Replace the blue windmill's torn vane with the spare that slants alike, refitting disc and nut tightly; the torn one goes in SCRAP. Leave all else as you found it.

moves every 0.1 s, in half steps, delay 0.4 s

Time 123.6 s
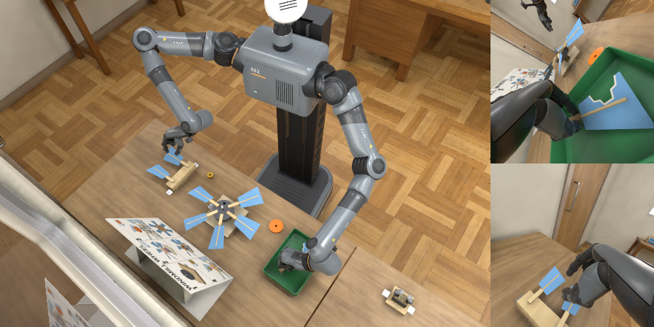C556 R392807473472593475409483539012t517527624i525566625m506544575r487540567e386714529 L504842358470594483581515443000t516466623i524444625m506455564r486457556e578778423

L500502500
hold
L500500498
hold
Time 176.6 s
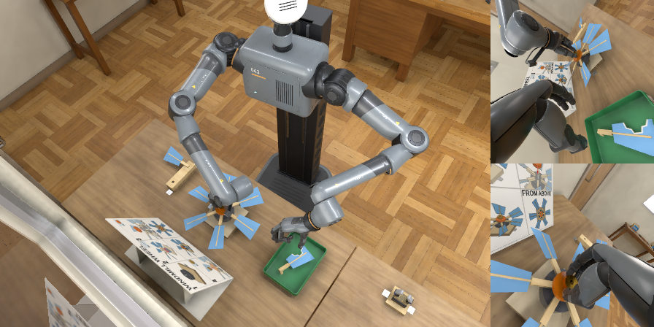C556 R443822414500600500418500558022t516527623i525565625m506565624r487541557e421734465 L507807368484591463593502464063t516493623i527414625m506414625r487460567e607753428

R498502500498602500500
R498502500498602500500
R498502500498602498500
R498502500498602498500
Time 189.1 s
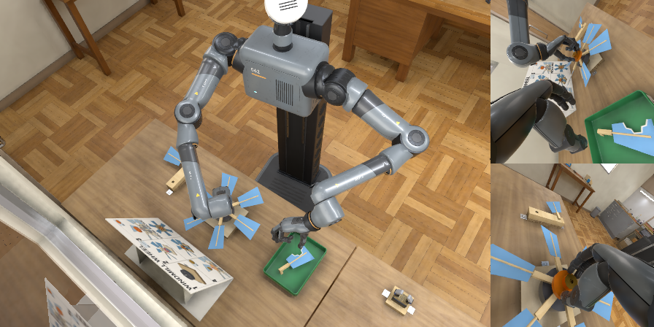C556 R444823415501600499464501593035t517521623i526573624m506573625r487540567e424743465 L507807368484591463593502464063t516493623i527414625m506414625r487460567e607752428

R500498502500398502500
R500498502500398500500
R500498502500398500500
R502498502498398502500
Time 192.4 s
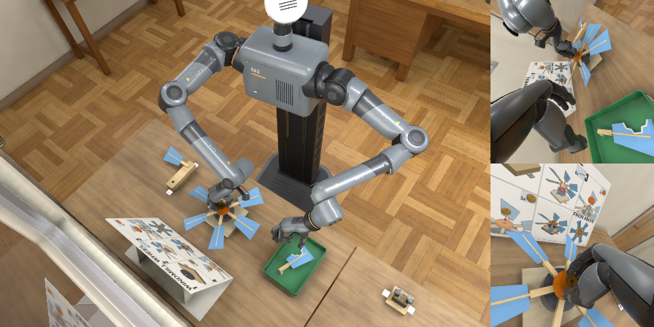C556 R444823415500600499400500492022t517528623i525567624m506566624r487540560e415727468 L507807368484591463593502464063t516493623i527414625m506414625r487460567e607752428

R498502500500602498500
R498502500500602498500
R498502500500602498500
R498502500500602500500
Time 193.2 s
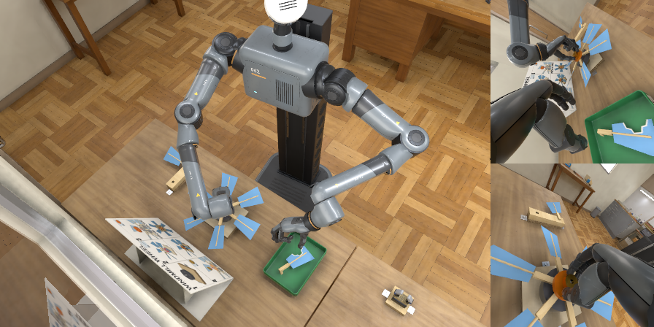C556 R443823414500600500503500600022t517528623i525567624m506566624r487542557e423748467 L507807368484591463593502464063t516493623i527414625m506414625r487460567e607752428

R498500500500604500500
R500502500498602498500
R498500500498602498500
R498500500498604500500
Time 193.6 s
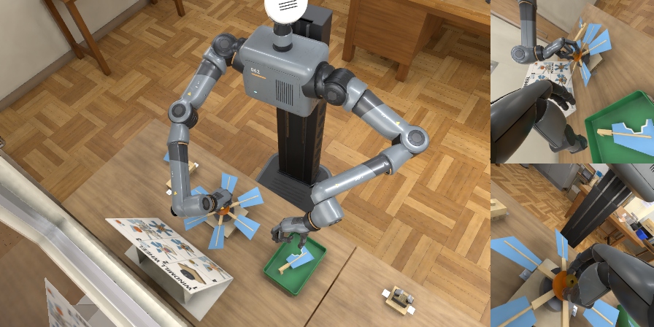C556 R443823415500600500565500576022t517528623i525567624m506566624r487542557e415753474 L507807368484591463593502464063t516493623i527414625m506414625r487460567e607752428

R500500500498602500500
R500500500498598500500
R500500500498594500500
R500500500496584499500
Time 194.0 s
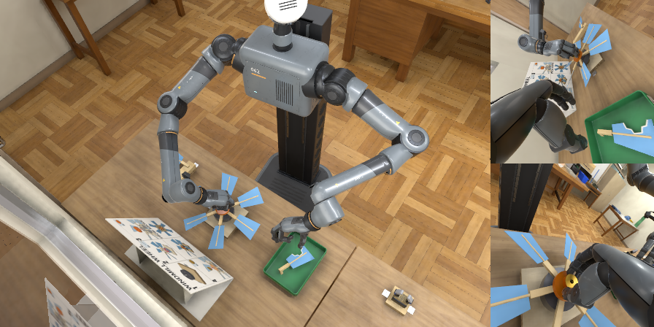C556 R443823415500600501600500507022t517528623i525567624m506566624r487542557e402757491 L507807368484591463593502464063t516493623i527414625m506414625r487460567e607752428

R500500500496568498500
R500498498498542498500
hold
hold
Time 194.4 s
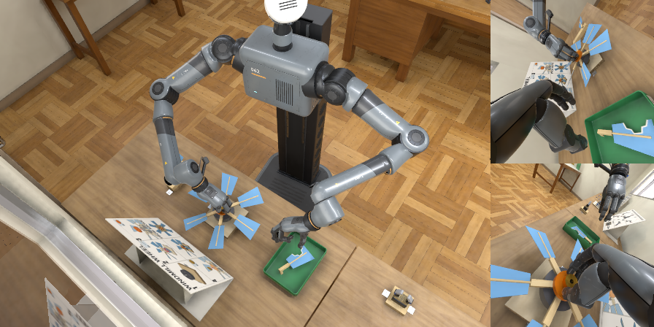C556 R444824415499600501572501430022t517528623i525567624m506566624r487542557e392752508 L507807369484591463593502464063t516493623i527414625m506414625r487460567e607752428

hold
Rt501509498i500495499m500496499
R500500498t500502500i500499500m500499500
R502500500t500499500i500501500m500501500
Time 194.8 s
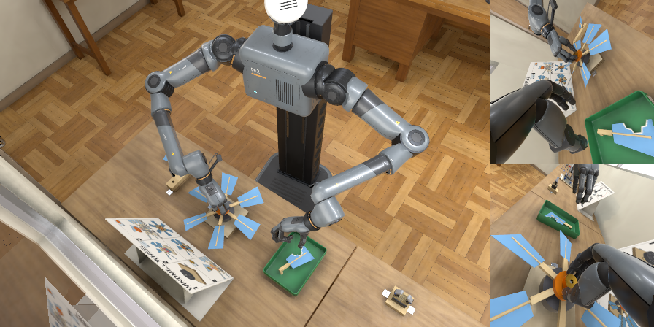C556 R444824415500600499552500414022t517528623i525567624m506566624r487542557e390749509 L507807368484591463593502464063t516493623i527414625m506414625r487460567e607752428

R504500501500496500500t500499500i500502500m500502500
R502500500500474500500t500499500i500502500m500502500
R500500502502448500500t500498500i500503500m500503500
R500502500502426500500t500497500m500503500
R500502500500412500500i500501500m500503500r500500501
R498500498498404500500t500498500r500499503
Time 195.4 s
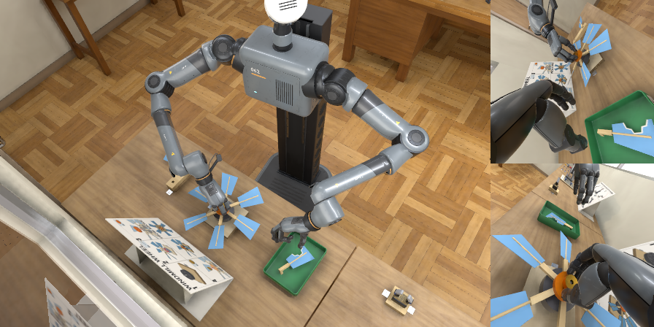C556 R444823415500600499559500419027t517525624i526569624m506568625r487542557e391750509 L507807368484591463593502464063t516493623i527414625m506414625r487460567e607752428

R498500498500400502500t500498500m500502500r500499505
R500500498500398502500i500501500r500499505
R502500498500396502500r500499505
R500500498500396502500r500499504
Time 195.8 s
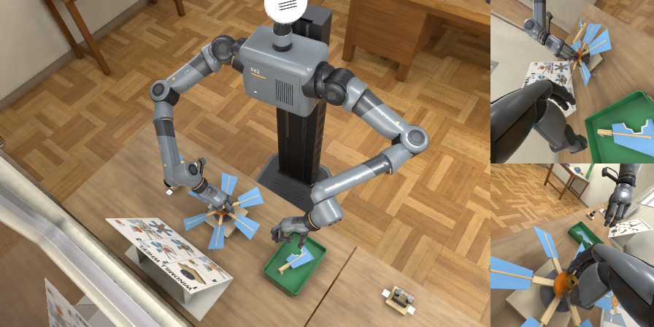C556 R444824415500600500592500461032t517523624i526571624m506571625r487542558e394756504 L507807368484591463593502464063t516493623i527414625m506414625r487460567e607752428

R500500498500396502500
R500500500499396504500r500500502
R500500500499396506500
R498500500499396506500
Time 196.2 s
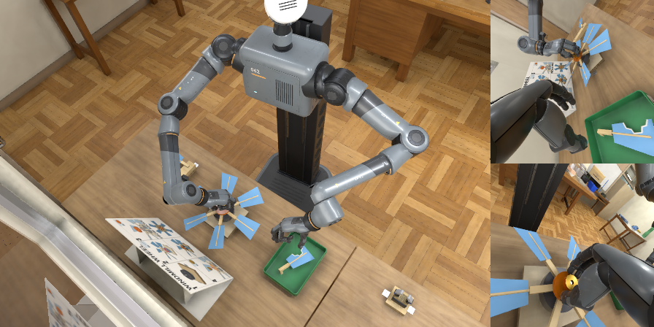C556 R444824415501600499589499546035t517521624i526572624m506573625r487540565e408755482 L507807368484591463593502464063t516493623i527414625m506414625r487460567e607752428

R498500500499396504500
R498500500499398504500
R498498500499396504500
R498498500499396504500
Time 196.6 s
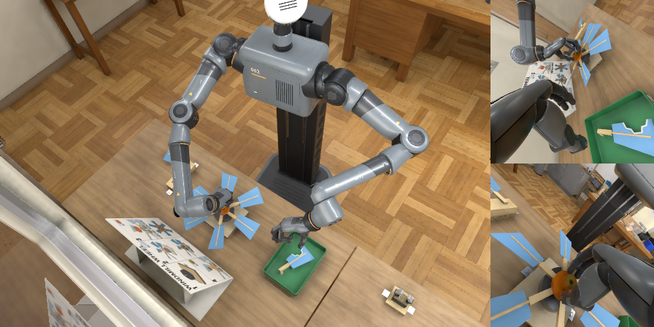C556 R444824415501600499539500592035t517521624i526572624m506573625r487540567e418751471 L507807368484591463593502464063t516493623i527414625m506414625r487460567e607752428

R500500500499398504500
R500500500500398502500
R500500500500398500500
R500498500498398500500
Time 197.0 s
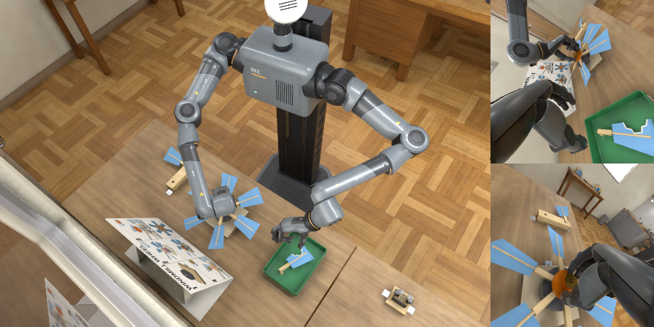C556 R444823415501600500462500592035t517521624i526572624m506573625r487540567e424744465 L507807368484591463593502464063t516493623i527414625m506414625r487460567e607752428

R500498502498398502500
R500500502500398502500
R500500502500398500500
R500498500500400500500
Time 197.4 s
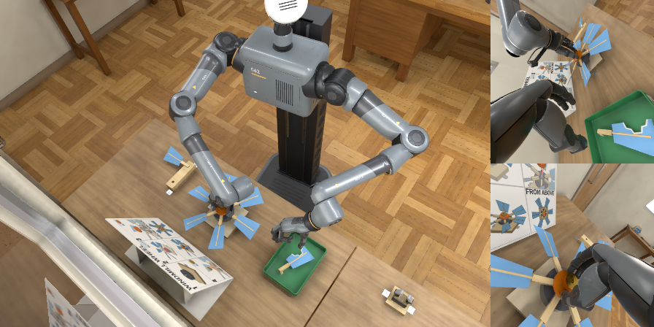C556 R444824414501600500404501529035t517521624i526572624m506573625r487540567e419732465 L507807368484591463593502464063t516493623i527414625m506414625r487460567e607752428

R500498500500400500500
R500498502500398500500
R498500502498400500500
R498500502498412500500
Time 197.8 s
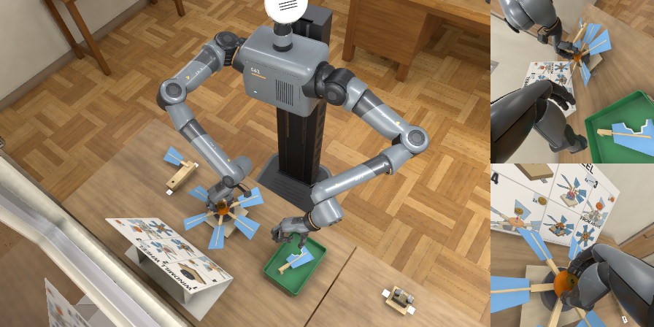C556 R444824415500600500412500452035t517521624i526572624m506573625r487540567e412721471 L507807368484591463593502464063t516493623i527414625m506414625r487460567e607752428

R498498502498430500500
R498498500500460500500
R498498498500486498500
hold
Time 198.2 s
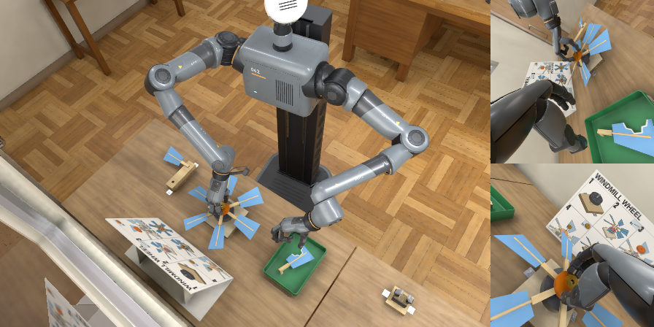C556 R444824415500600500468500405035t517521624i526572624m506573625r487540567e404713480 L507807368484591463593502464063t516493623i527414625m506414625r487460567e607752428

R498502500500502500500
hold
R500500500
Rt500502500m500498500
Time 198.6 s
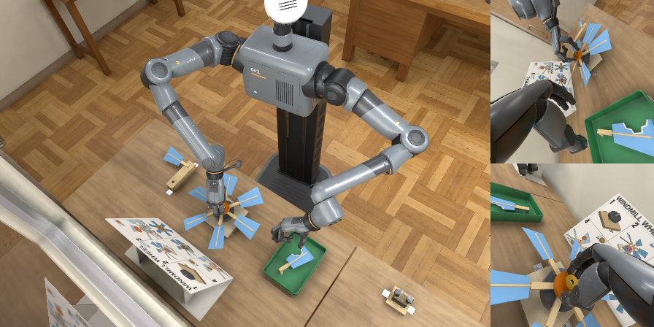C556 R444823415500600500486500401035t517521624i526572624m506573625r487540567e403710482 L507807368484591463593502464063t516493623i527414625m506414625r487460567e607752428

Rt500505500i500496500m500495500
Rm500495500
R500498500t500504500m500495500
Rt500504500i500497500m500495500
Rt500499500i500497501m500499500
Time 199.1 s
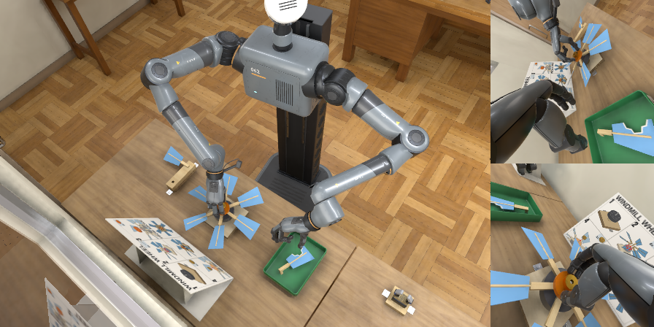C556 R444824415500600500486500401033t517522624i526572624m506571625r487540567e403711482 L507807368484591463593502464063t516493623i527414625m506414625r487460567e607752428

R500500500500502500500i500497501
R502500502500522500500t500505499i500500499m500496499
R502500502500548500500t501519495i500494497m500490496r500500498
R502500500500574498500t503530490i499488496m500485494r500500497e520528470
R500500498500596498500t504532487i499485495m500482492r500500497
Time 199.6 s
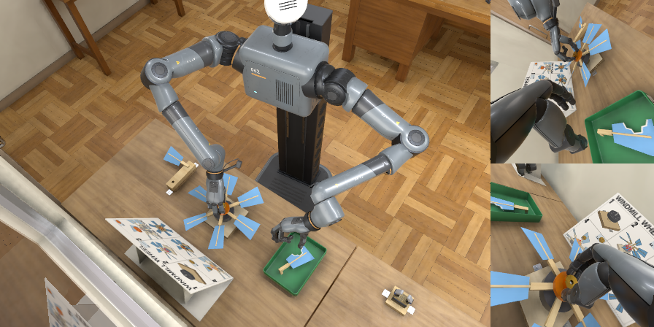C556 R444823415500600500485500401026t517524624i525567625m506567625r487540567e403711482 L507807368484591463593502464063t516493623i527414625m506414625r487460567e607752428

R500500498502604500500r500500497
R500500498502606500500r500500497
R500500500500606500500i499485496r500500497
R500500500500606500500r500500497
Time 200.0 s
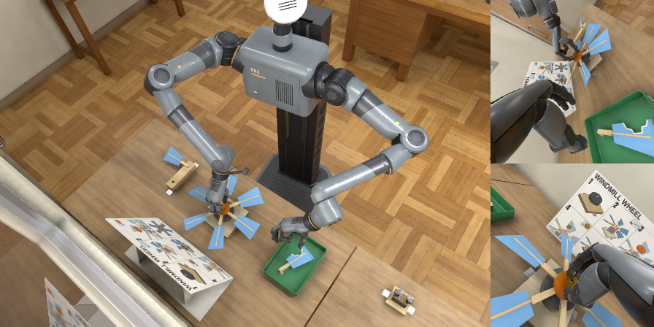C556 R444823415501600500445500416021t517529623i525566624m506566625r487540565e405714479 L507807368484591463593502464063t516493623i527414625m506414625r487460567e607752428

R500500500502606500500
R500502500502604500500i499485495r500501497
R500502502500604498500
R500502502500604498500
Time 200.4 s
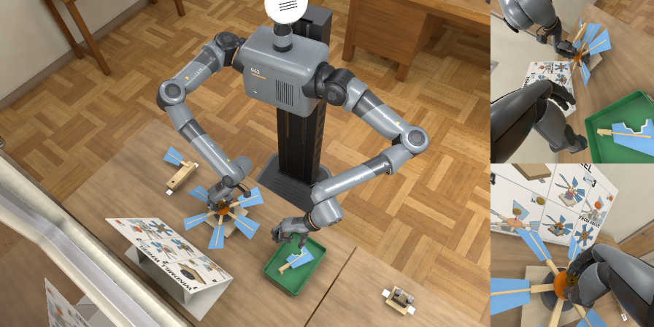C556 R444823414500600499400500492020t517529623i525566624m506566625r487540560e415727468 L507807368484591463593502464063t516493623i527414625m506414625r487460567e607752428

R500502502500604498500r500501499
R502502502500604500500
R502502502500604500500
R502502502498604498500
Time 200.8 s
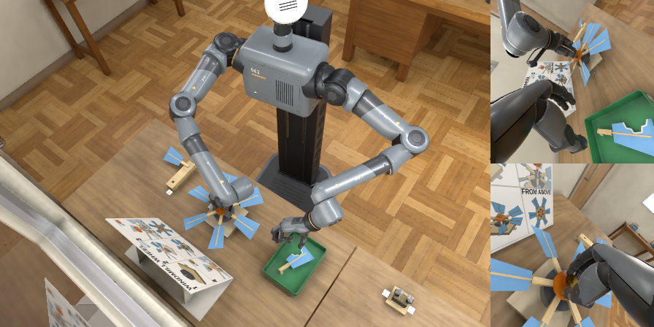C556 R444823414500600500419500559020t517529623i525566624m506566625r487541558e421736465 L507807368484591463593502464063t516493623i527414625m506414625r487460567e607752428

R501502504498604498500
R502502502498604498500
R502502502498604498500
R502500502498604498500
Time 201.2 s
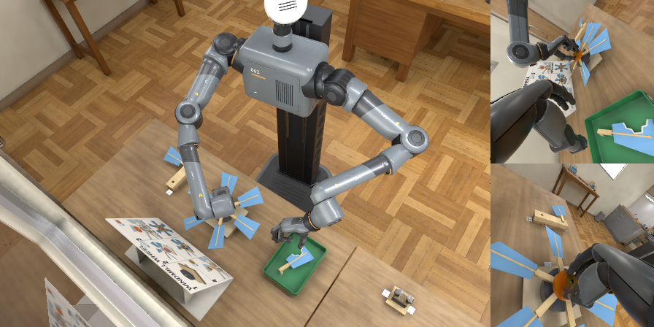C556 R443823414500600500497500600020t517529623i525566624m506565624r487542557e424747466 L507807368484591463593502464063t516493623i527414625m506414625r487460567e607752428

R502500502500590498500
R502500500500572500500
R502500500498542500500
hold
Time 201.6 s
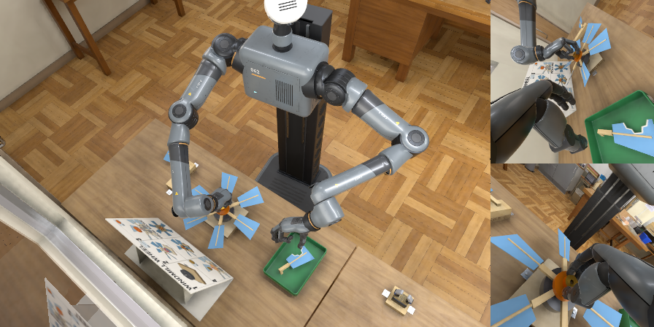C556 R443824415500600500569500572020t517528623i525565624m506565624r487542557e414753475 L507807368484591463593502464063t516493623i527414625m506414625r487460567e607753428

R502500500498502500500
hold
R502500500498500500500
R502500500498512500500
